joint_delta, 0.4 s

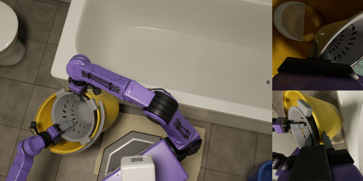R joints 154 -8 25 83 40 -86 17, 474 11 630, -17 27 -95, 47 -83 -31, 35. L joints 128 77 45 128 121 49 20, 410 138 512, 8 -77 -63, 9 -63 77, 12. Torso joints 379. Camera 168 -53 1715, 17 -13 -98, -55 -84 1

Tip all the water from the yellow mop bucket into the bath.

R507517502507505505488465 L519508500503479524504488
